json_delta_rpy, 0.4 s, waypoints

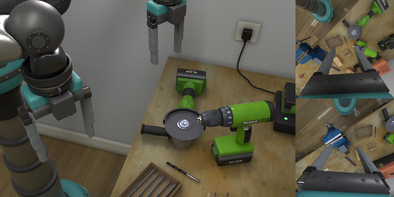R 400 33 407, 0 0 -100, 0 100 0, 80. L 284 350 395, 4 1 -100, -3 100 1, 61. Camera 774 -69 859, -58 43 -69, 59 81 1

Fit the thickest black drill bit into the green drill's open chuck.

{"right": {"position": {"x": 0.0, "y": 0.1, "z": 0.1}}, "left": {"position": {"x": 43.0, "y": -24.0, "z": -138.2}, "rotation": {"roll": 0.2, "pitch": -22.1, "yaw": 14.2}, "grip": 0.32}}
